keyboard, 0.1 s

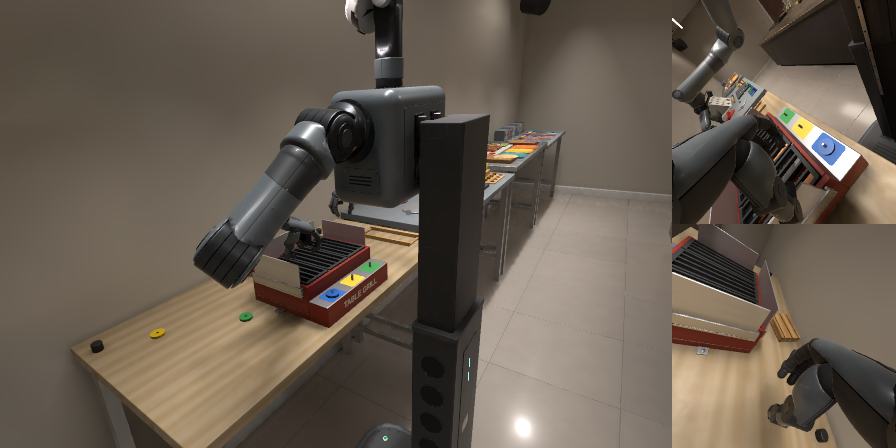R 4 488 1526, 0 100 0, -95 0 -32, 39, tips 16 19 124, 26 74 125, 6 75 125, -13 40 67. L -124 445 1002, -6 99 10, -76 2 -65, 31, tips 17 -14 108, 27 -78 109, 6 -44 75, -13 -40 67. Base. Camera 656, -2 33 94, 100 6 0

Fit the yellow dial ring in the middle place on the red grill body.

L> a21 f1 s3 q2
